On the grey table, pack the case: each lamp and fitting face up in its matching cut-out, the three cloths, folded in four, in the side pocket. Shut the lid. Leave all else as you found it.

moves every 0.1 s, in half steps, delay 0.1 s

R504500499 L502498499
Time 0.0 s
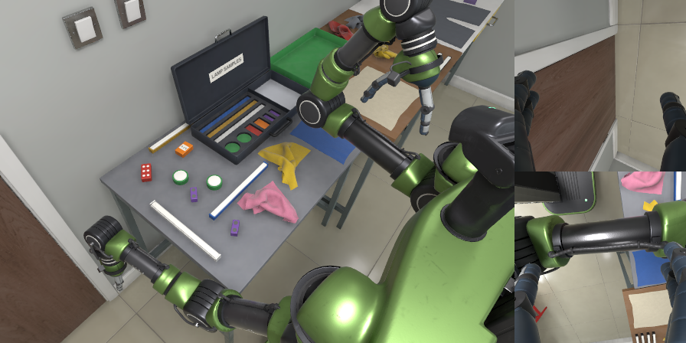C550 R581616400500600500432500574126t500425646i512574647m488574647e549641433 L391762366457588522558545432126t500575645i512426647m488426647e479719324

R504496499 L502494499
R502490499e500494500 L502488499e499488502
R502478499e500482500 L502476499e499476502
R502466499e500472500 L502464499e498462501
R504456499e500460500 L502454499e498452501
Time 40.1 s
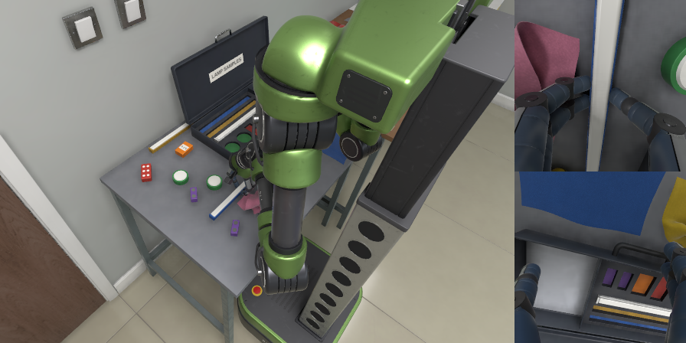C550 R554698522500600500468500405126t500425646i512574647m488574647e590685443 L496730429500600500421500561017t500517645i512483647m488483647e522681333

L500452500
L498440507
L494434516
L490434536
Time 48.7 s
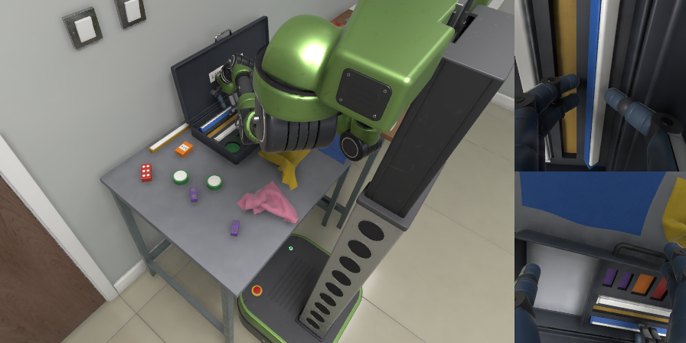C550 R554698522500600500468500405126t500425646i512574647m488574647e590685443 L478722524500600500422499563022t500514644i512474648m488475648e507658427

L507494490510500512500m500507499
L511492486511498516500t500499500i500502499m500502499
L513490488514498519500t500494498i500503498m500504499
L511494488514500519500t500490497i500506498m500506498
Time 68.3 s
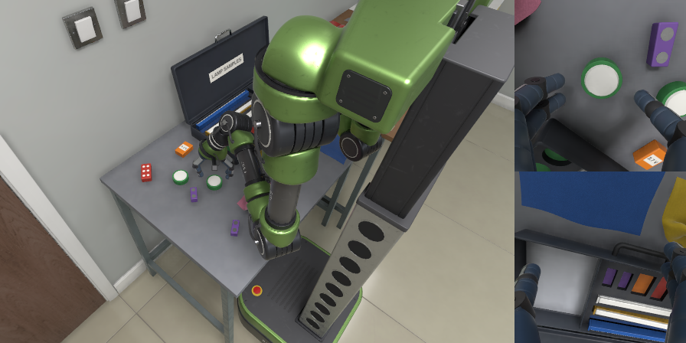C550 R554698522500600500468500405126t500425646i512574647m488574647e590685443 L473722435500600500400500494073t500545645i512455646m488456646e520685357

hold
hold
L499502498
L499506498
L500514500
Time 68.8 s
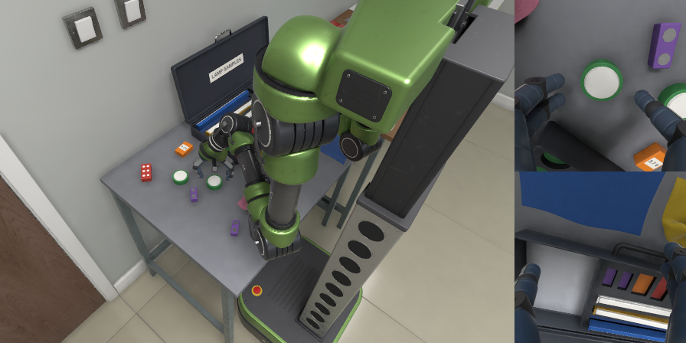C550 R554698522500600500468500405126t500425646i512574647m488574647e590685443 L473722435500600500400500494073t500545645i512455646m488456646e520685357

L500520500
L500524500
L499526498
L499528498
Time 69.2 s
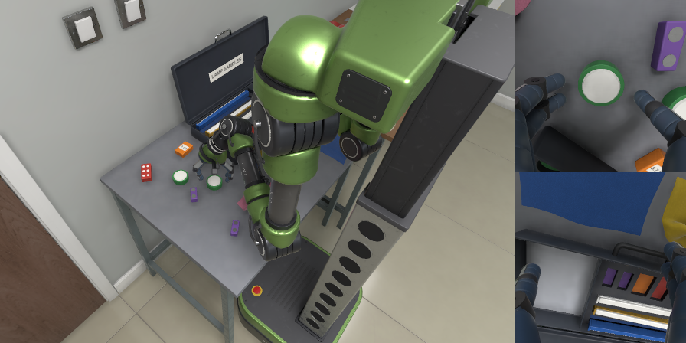C550 R554698522500600500468500405126t500425646i512574647m488574647e590685443 L473726435500600500400500494073t500545645i512455646m488456646e520685356

L499526498
L499520498
L502512499
L502506499
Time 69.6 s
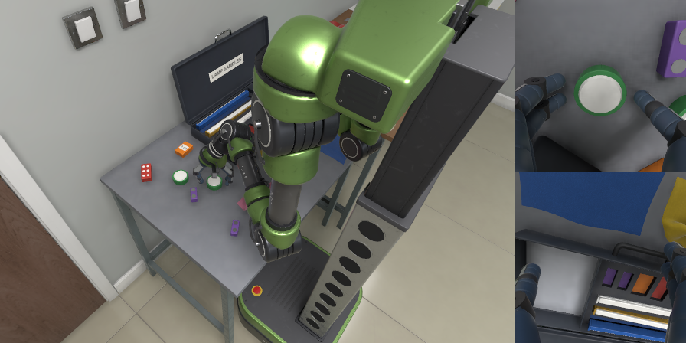C550 R554698522500600500468500405126t500425646i512574647m488574647e590685443 L472730435500600500400500494073t500545645i512455646m488456646e520685356

hold
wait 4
Lt500495500i500506500m500505500
hold
Lt500495500m500505500
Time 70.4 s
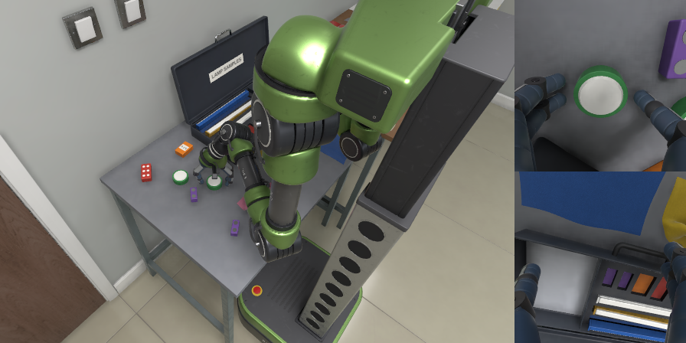C550 R554698522500600500468500405126t500425646i512574647m488574647e590685443 L472731435500600500400500494068t500543645i512458646m488458646e520685356

Lt500495500i500505500m500505500
Lt500495500i500505500m500505500
Lt500495500i500505500m500505500
Lt500495500i500505500m500505500
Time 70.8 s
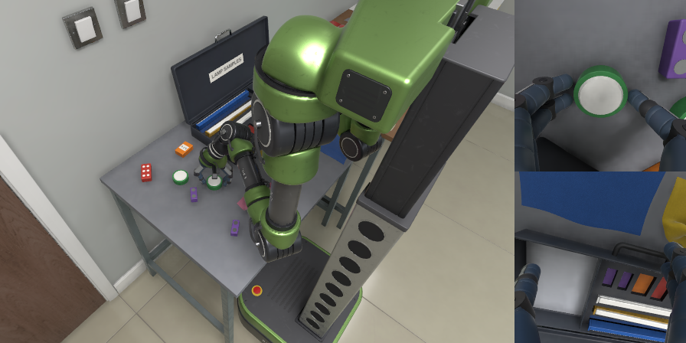C550 R554698522500600500468500405126t500425646i512574647m488574647e590685443 L472731435500600500400500494054t500536645i512465646m488465646e520685356

Lt500495500i500505500m500505500
Lt500495500i500505500m500505500
Lt500499500i500500501m500501500
Lt500495499i500503500m500503500
Lt500490498i500508499m500507499
Lt500486497i500511498m500510498
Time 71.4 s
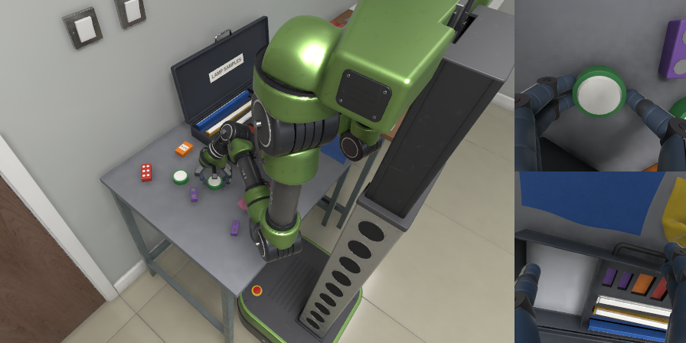C550 R554698522500600500468500405126t500425646i512574647m488574647e590685443 L472731435500600500400500494049t500533645i512467647m488467647e520685356

Lm500510498
Lt500486497i500512498m500512498
hold
hold
Lm500511498
hold
hold
L502500499
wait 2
L501492498
L499482498
L499466498
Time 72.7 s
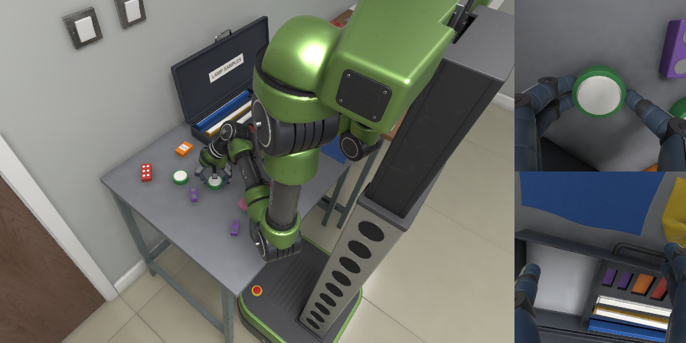C550 R554698522500600500468500405126t500425646i512574647m488574647e590685443 L473730435500600500400500494048t500532645i512468647m488468647e520685356

L501452502
L504440507
L509434518
L517436537
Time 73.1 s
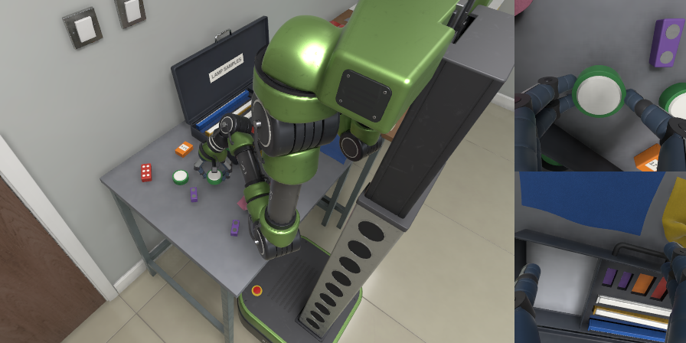C550 R554698522500600500468500405126t500425646i512574647m488574647e590685443 L473721436500600500400500494048t500532645i512468647m488468647e519685358

L523444558
L531460576
L535476590
L537490598
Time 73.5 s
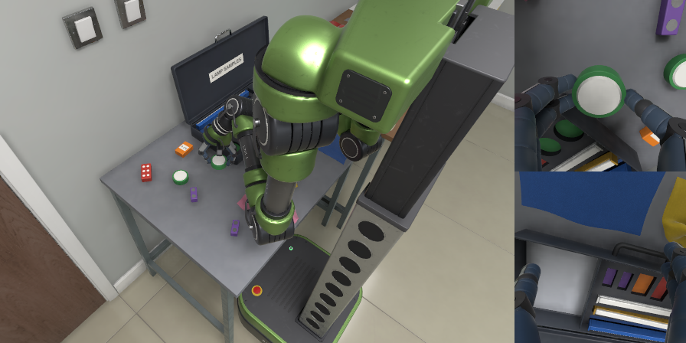C550 R554698522500600500468500405126t500425646i512574647m488574647e590685443 L477713448499600500400499494048t500532645i512468647m488468647e516685370

L537496599
L537498599
L536502594
L529508579
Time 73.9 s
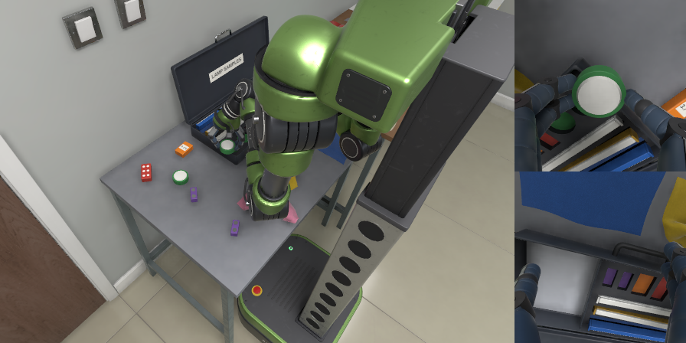C550 R554698522500600500468500405126t500425646i512574647m488574647e590685443 L484713466499600499400499494048t500532645i512468647m488468647e514682386

L520516563
L512518540
L506516521
hold
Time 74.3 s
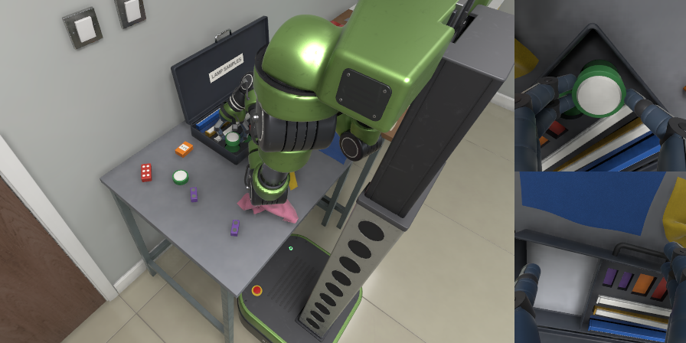C550 R554698522500600500468500405126t500425646i512574647m488574647e590685443 L487716475500600499400499494048t500532645i512468647m488468647e514680393

hold
hold
L499502498
L499506498
L499510498502502499500
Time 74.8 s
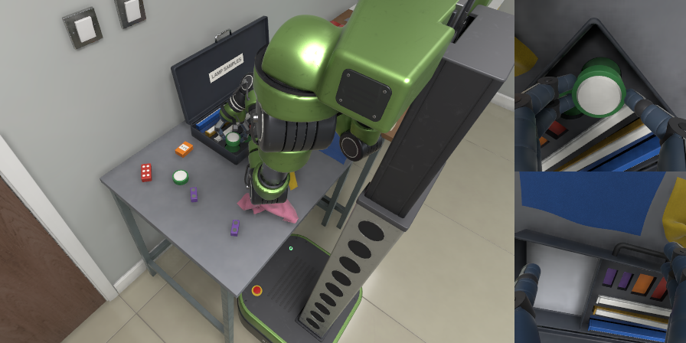C550 R554698522500600500468500405126t500425646i512574647m488574647e590685443 L487717475500600500400500494048t500532645i512468647m488468647e514680393

L499514498501506498500
L499518498
L499520498500506500500
L499520498
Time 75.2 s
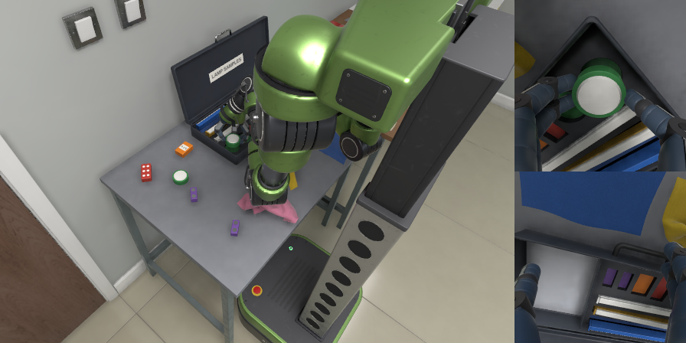C550 R554698522500600500468500405126t500425646i512574647m488574647e590685443 L486720475501600500400501497048t500532645i512468647m488468647e514680392

L499520496500504500500
L499520498
L499518498502502499500
L499514498
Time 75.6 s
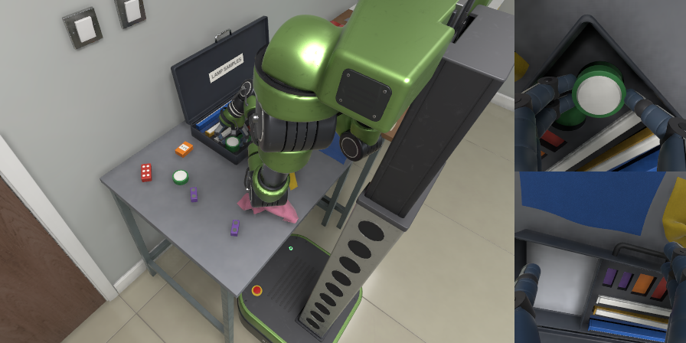C550 R554698522500600500468500405126t500425646i512574647m488574647e590685443 L486723475501600500400501499048t500532645i512468647m488468647e514681391

L501510498
hold
hold
hold
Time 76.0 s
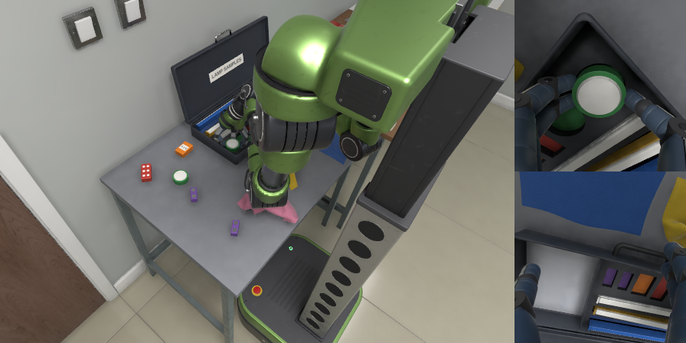C550 R554698522500600500468500405126t500425646i512574647m488574647e590685443 L486725475501600501400501499048t500532645i512468647m488468647e514681390

Lt500493499i500506499m500506499
L499500498t500499500i500500501m500500501
Lt500501500i500498500m500498500
Lt500502500i500497500m500497500
Lt500503500i500496500m500496500
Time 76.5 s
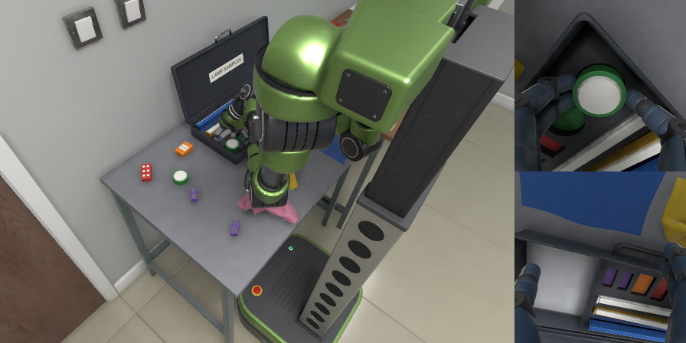C550 R554698522500600500468500405126t500425646i512574647m488574647e590685443 L486725475501600501400501499051t500534645i512467647m488466647e514681390

L501500498t500503500m500497500
Lt500503500i500496500
hold
Lt500501500m500498500
Li500497500
Li500498500
hold
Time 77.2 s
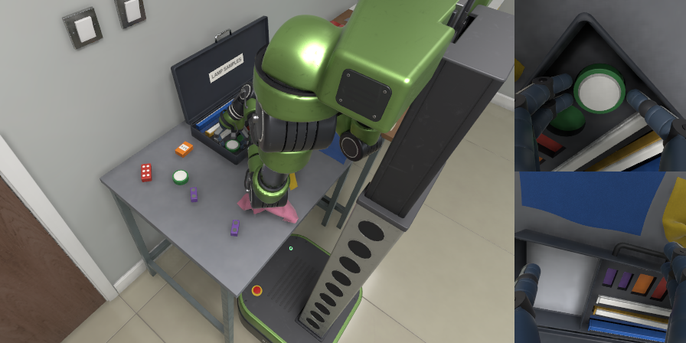C550 R554698522500600500468500405126t500425646i512574647m488574647e590685443 L486725475501600501400501499059t500538645i512461647m488462646e514681390

Lm500499499
Li500501500
hold
L499494498m500501500
L499486498
L499472498i500501500
L498464501498502501500
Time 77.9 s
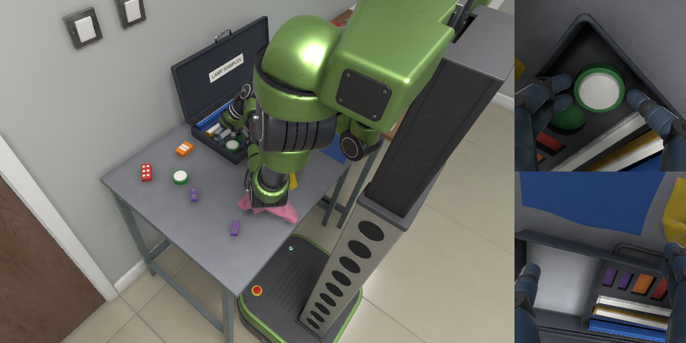C550 R554698522500600500468500405126t500425646i512574647m488574647e590685443 L486723475501600501400501499058t500538645i512462647m488463646e514681390

L495460506499508502500
L491460511499514502500
L484466517500524500500
L478472523500530500500
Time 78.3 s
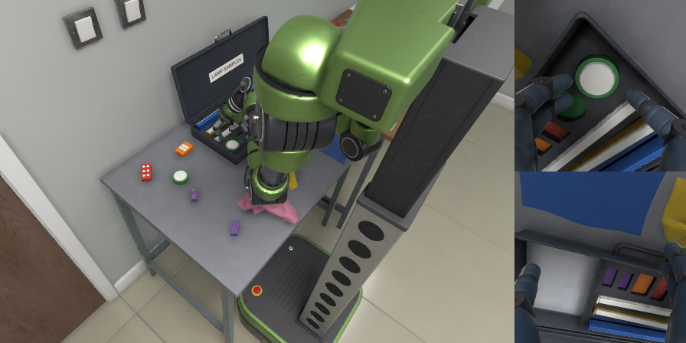C550 R554698522500600500468500405126t500425646i512574647m488574647e590685443 L485717477500600500400500507058t500538645i512462647m488463646e514680393

L473478529500534500500
L470484532500536500500
L466490535500538500500
L465494535502538499500
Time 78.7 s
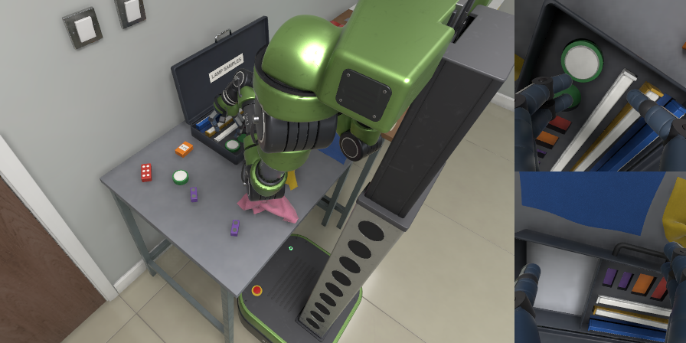C550 R554698522500600500468500405126t500425646i512574647m488574647e590685443 L480714483500600499404500528058t500538645i512462647m488463646e512679396

L463496538502536501500
L463498538502536501500
L463500538502536499500
L463500538502536499500
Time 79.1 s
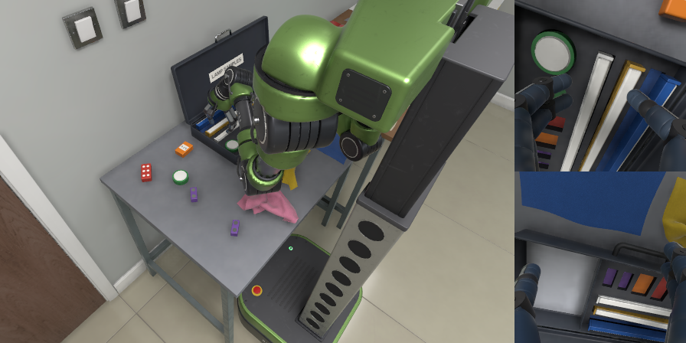C550 R554698522500600500468500405126t500425646i512574647m488574647e590685443 L473714490500600499412500548058t500538645i512462647m488463646e509677400

L469504530500530500500
L476508524502524501500
L485510513502514501500
L492510507502508499500
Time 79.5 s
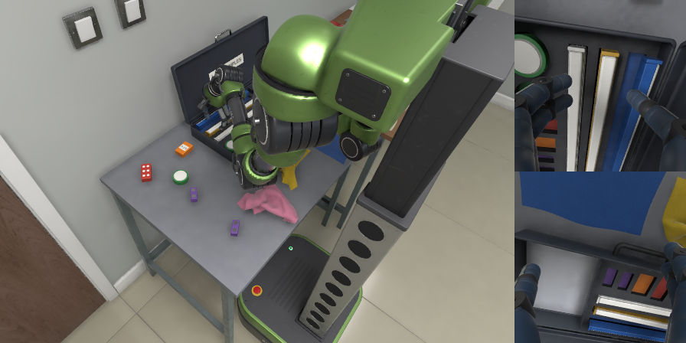C550 R554698522500600500468500405126t500425646i512574647m488574647e590685443 L468715495500600500421500561058t500538645i512462647m488463646e506675403

L498506501
hold
hold
hold
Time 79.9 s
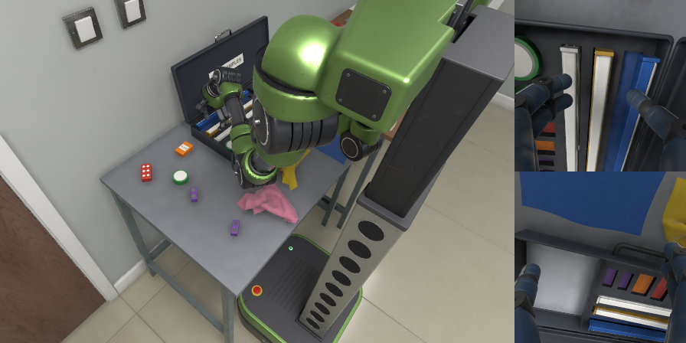C550 R554698522500600500468500405126t500425646i512574647m488574647e590685443 L468716495500600500422500562058t500538645i512462647m488463646e506675403

hold
Lt500492500i500509500m500508500
L499502498t500488500i500512500m500512500
L499504498t500488500i500512500m500512500
L499508498t500498499i500502499m500502500
L501508498501500502500t500493498i500506498m500505499
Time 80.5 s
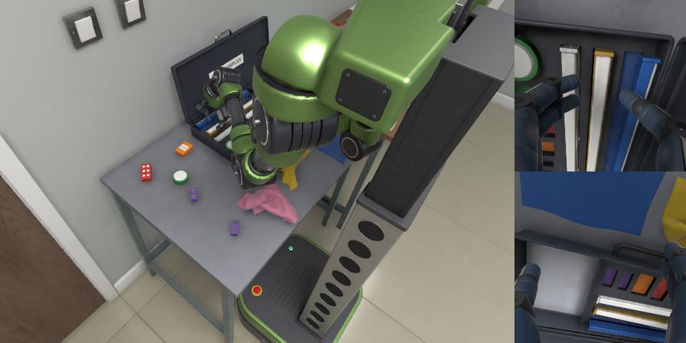C550 R554698522500600500468500405126t500425646i512574647m488574647e590685443 L468717495500600500422500562036t500527645i512473647m488474646e506675403

L501510498t500499500i500501500m500501500
L502510499t500494499i500505499m500505499
L500512500t500491498i500507499m500507499
L499514498t500500501i500500501m500500501
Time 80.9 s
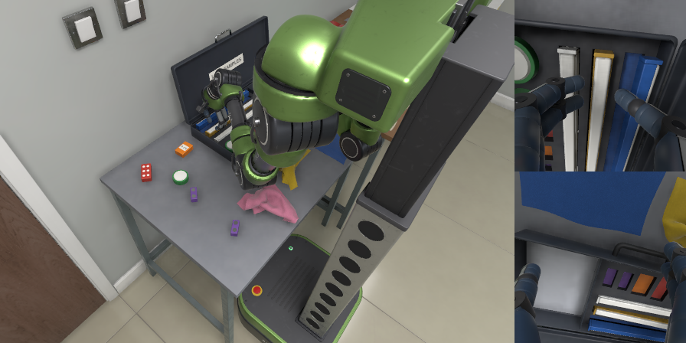C550 R554698522500600500468500405126t500425646i512574647m488574647e590685443 L468719495499600500422500562029t500523644i512477646m488477646e506675402

L499516498t500497500i500503500m500503500
L501516498t500506502i500497501m500497501
L501516498t500504501
L501516498500502500500
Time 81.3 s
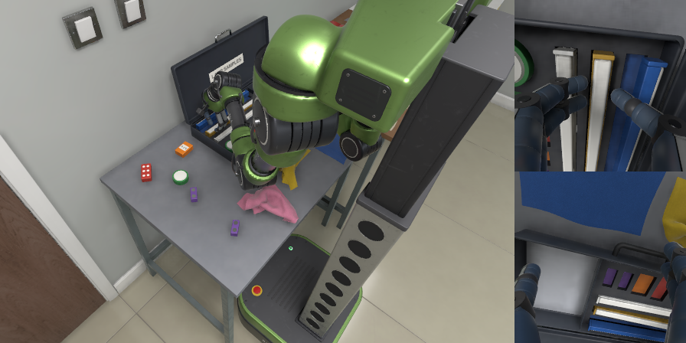C550 R554698522500600500468500405126t500425646i512574647m488574647e590685443 L468722496500600500422500562027t500522645i512478646m488478646e506676402

L501516498
L499512498
L499508498
hold
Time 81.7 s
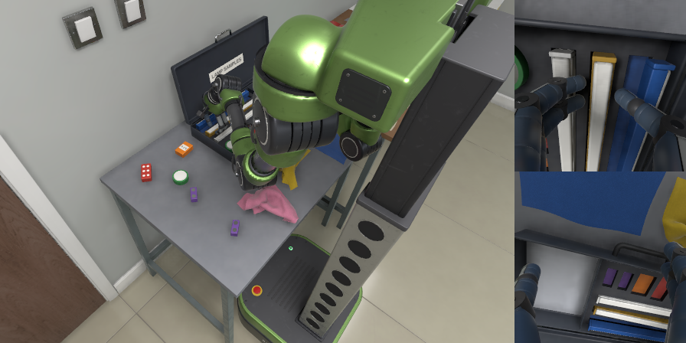C550 R554698522500600500468500405126t500425646i512574647m488574647e590685443 L468724496500600500422500563031t500524645i512477646m488477646e506676402

hold
hold
Lt500495500i500504500m500504500
hold
Lt500495500i500504500m500504500
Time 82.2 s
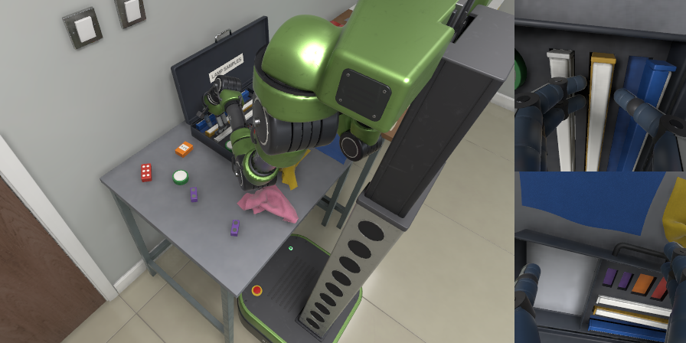C550 R554698522500600500468500405126t500425646i512574647m488574647e590685443 L468725496500600500422500563025t500521646i512479646m488479646e506676402

Lt500495500i500504500m500504500
Lt500495500i500504500m500504500
Lt500499500i500504500m500504500
Lt500497498i500502499m500502499
Lt500494497i500504498m500504498
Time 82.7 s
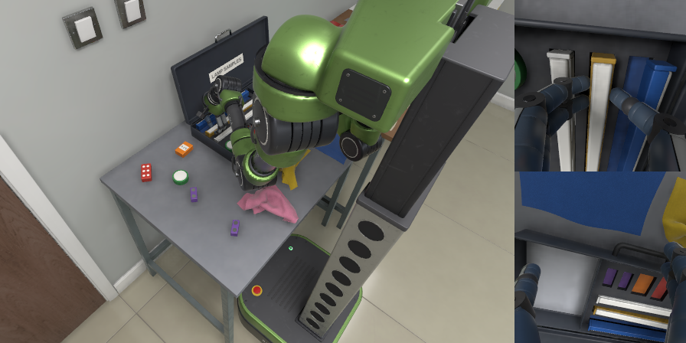C550 R554698522500600500468500405126t500425646i512574647m488574647e590685443 L468725496500600500422500563020t500519646i512482647m488482647e506676402

Lt500490496i500505498m500505498
Lt500491497
Li500506498m500506498
Lt500493498
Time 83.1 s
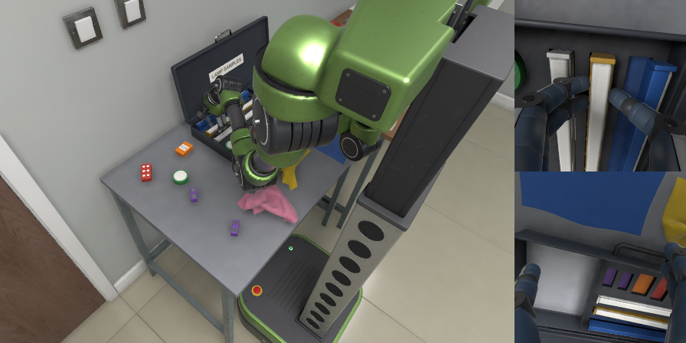C550 R554698522500600500468500405126t500425646i512574647m488574647e590685443 L468725496500600500422500563018t500517645i512482646m488482646e506676402

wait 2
L501498498
hold
L504498499
hold
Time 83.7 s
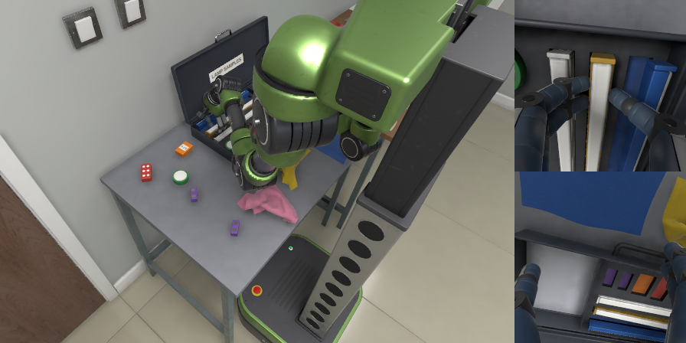C550 R554698522500600500468500405126t500425646i512574647m488574647e590685443 L468725496500600500422500563018t500517645i512482646m488482646e506676402

L504500499
hold
L501500498
hold
hold
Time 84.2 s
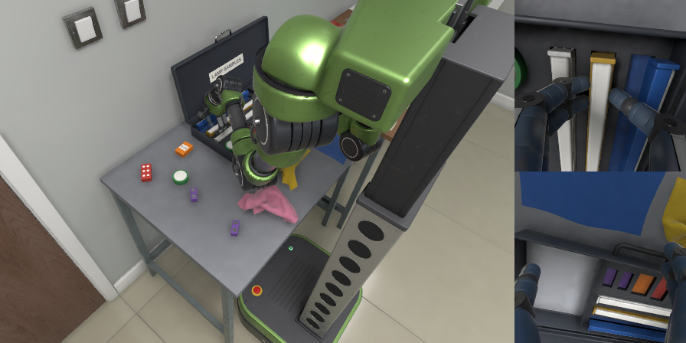C550 R554698522500600500468500405126t500425646i512574647m488574647e590685443 L469725496500600500422500563018t500517645i512482646m488482646e506676402

Lt500496499i500503499m500503499
Lt500499500i500501500m500501500
Lt500501500i500498500m500498500
Lt500503500i500497500m500497500
Lt500503500i500496500m500496500
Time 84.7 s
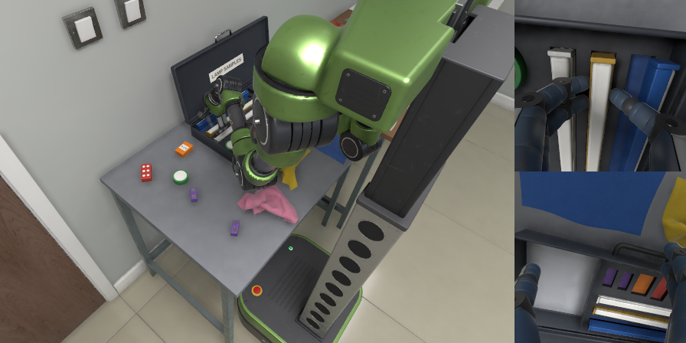C550 R554698522500600500468500405126t500425646i512574647m488574647e590685443 L468725496500600500422500563021t500519645i512481646m488481646e506676402

Li500497500m500497500
Li500497500m500497500
Li500497500m500497500
hold
Li500497501m500497501
Li500496501m500496501
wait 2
L501496498i500496501m500496501
L501490498
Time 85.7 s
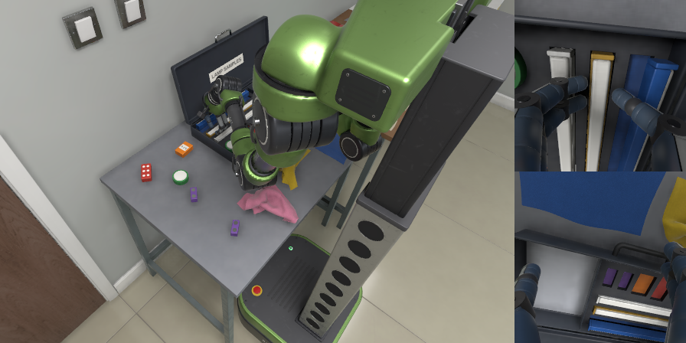C550 R554698522500600500468500405126t500425646i512574647m488574647e590685443 L468725496500600500422500563026t500521645i512478646m488479646e506676402

L501480498
L502470499m500497501
L504464507505498503500t500501500i500501500m500501500
L509462516506498507500t500502500i500502500m500502500
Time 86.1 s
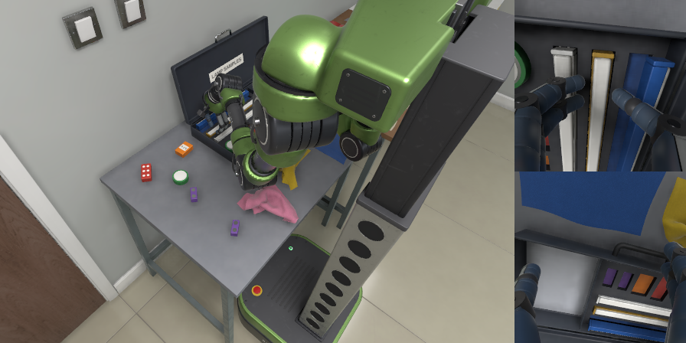C550 R554698522500600500468500405126t500425646i512574647m488574647e590685443 L469722496500600500422500563029t500521645i512475647m488475647e506675402

L515464531510500512500
L520466546513500517500
L523474558519500522500
L523480564522500525500
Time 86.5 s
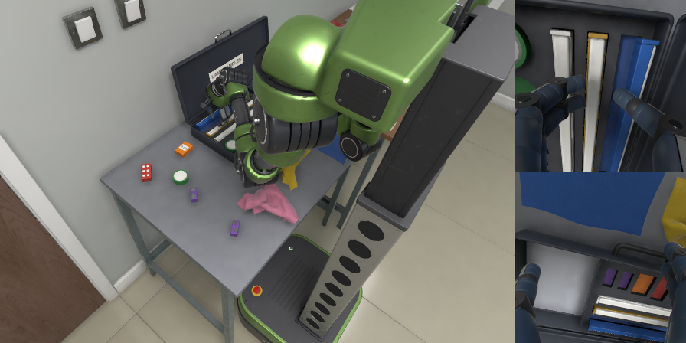C550 R554698522500600500468500405126t500425646i512574647m488574647e590685443 L471716502492600506422490562029t500523646i512477647m488477647e509674405

L520488567522500527500
L516494568522500527500
L512500569522500527500
L510502568522500527500
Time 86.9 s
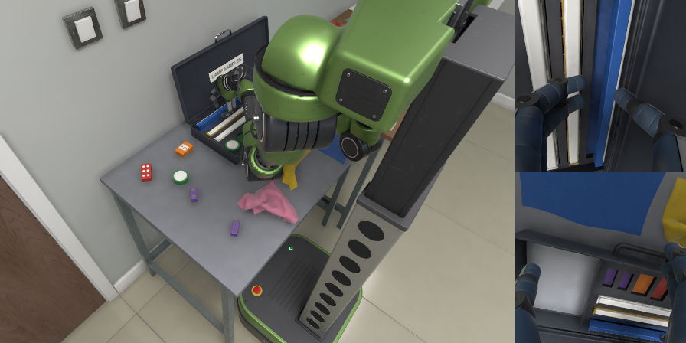C550 R554698522500600500468500405126t500425646i512574647m488574647e590685443 L474714515477595519425470559029t500523646i512477647m488477647e512673409

L506506557519500524500
L505508544514500519500
L502512527510500512500
L498512515
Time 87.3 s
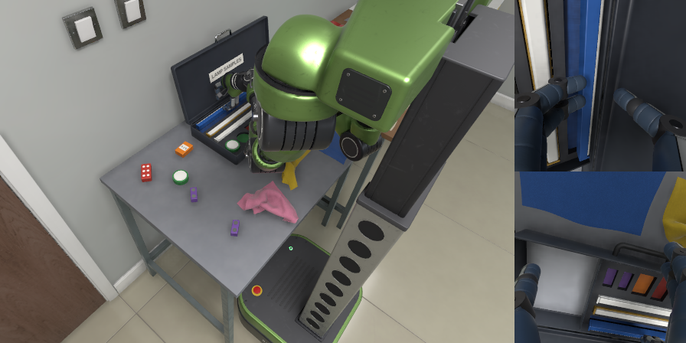C550 R554698522500600500468500405126t500425646i512574647m488574647e590685443 L474715525465589528430455556029t500523646i512477647m488477647e514670414

L497510503
L498506501
hold
L499500498
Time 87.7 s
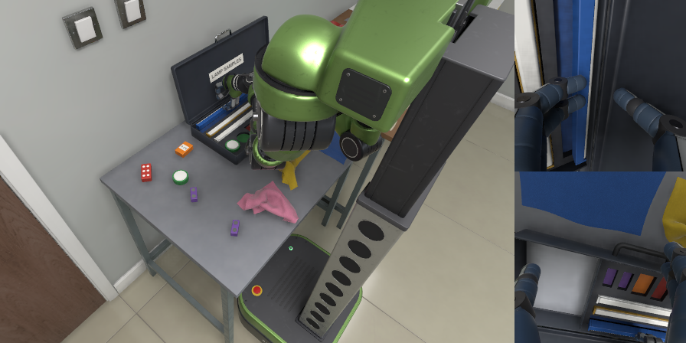C550 R554698522500600500468500405126t500425646i512574647m488574647e590685443 L474717526463588529431453555029t500523646i512477647m488477647e514669414

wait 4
L499498496
hold
hold
hold
Lt500496500i500504500m500504500
Lt500495500i500505500m500505500
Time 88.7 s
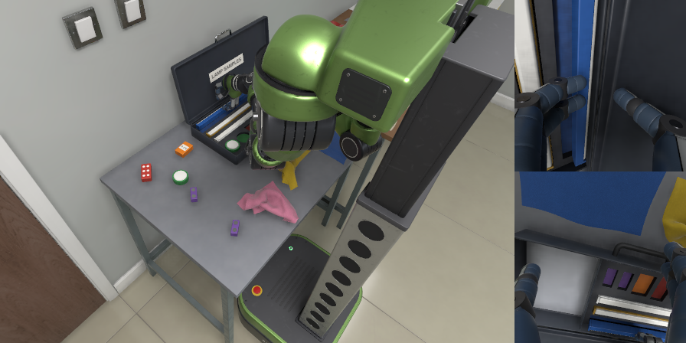C550 R554698522500600500468500405126t500425646i512574647m488574647e590685443 L474717526463588529431453555028t500523646i512478647m488478647e514669414

Lt500495500i500505500m500505500
Lt500495500i500505500m500505500
Lt500498499i500502499m500502499
Lt500495498i500504499m500504499
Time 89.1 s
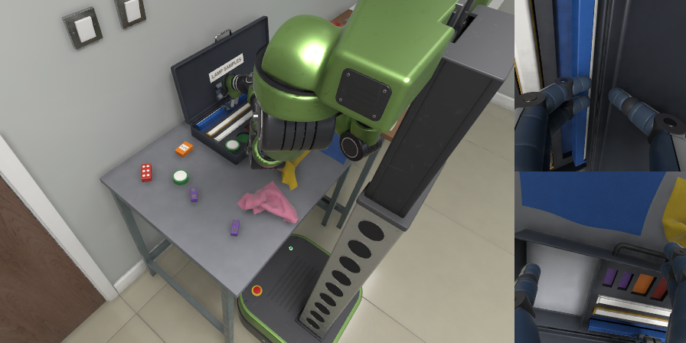C550 R554698522500600500468500405126t500425646i512574647m488574647e590685443 L474717526463588529431453555015t500516645i512484646m488484646e514669414

Lt500499500i500501500m500501500
Lt500496499i500503499m500503499
Lt500494499i500505499m500505499
Lt500502501i500499501m500499501
Lt500500501i500501500m500501500
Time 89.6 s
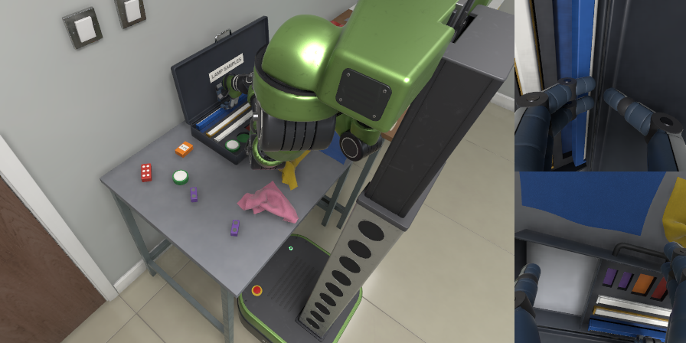C550 R554698522500600500468500405126t500425646i512574647m488574647e590685443 L474717526463588529431453555007t500511644i512487646m488487646e514669414

Lt500504501i500498501m500498501
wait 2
L501500498
L501502498
L501506498500502500500
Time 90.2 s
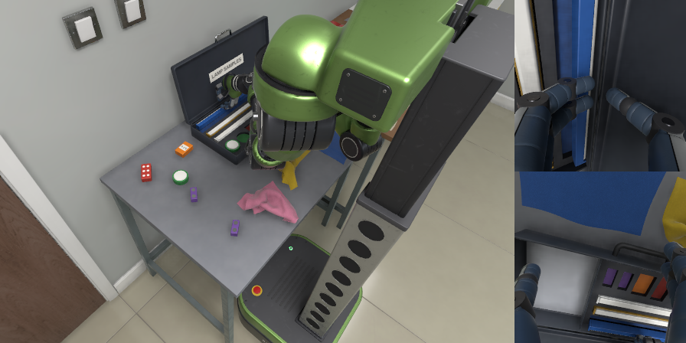C550 R554698522500600500468500405126t500425646i512574647m488574647e590685443 L474717526463588529431453555012t500515645i512486646m488486646e514669414

L501506498
L499506498
L501504498
L503504495
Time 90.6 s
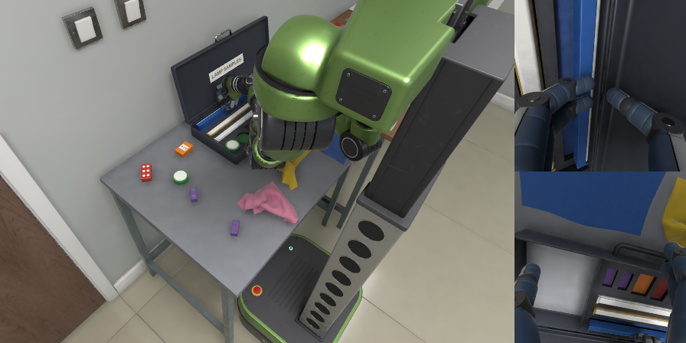C550 R554698522500600500468500405126t500425646i512574647m488574647e590685443 L474719526463588529431453555012t500515645i512486646m488486646e514669414

L507504494
L506504492
L506504492i500498501m500498501
L506504492
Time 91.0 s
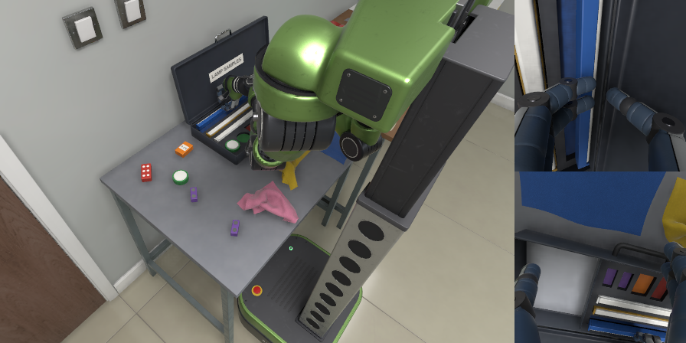C550 R554698522500600500468500405126t500425646i512574647m488574647e590685443 L475719526464588529431453555012t500515645i512487646m488487646e514670413

L508502491
L508504491
L506504492
L505502494
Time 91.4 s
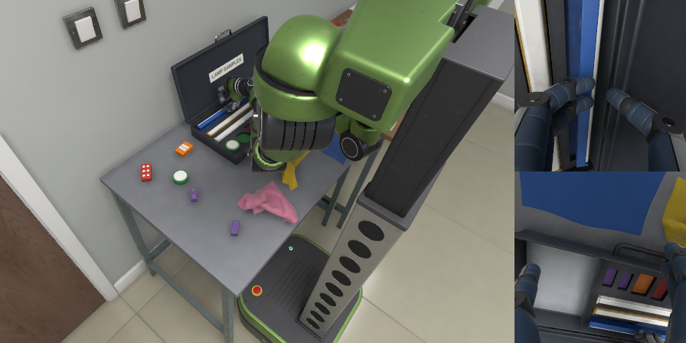C550 R554698522500600500468500405126t500425646i512574647m488574647e590685443 L476720525464588530431453555012t500515645i512486647m488486647e515671412

hold
hold
L501500498
hold
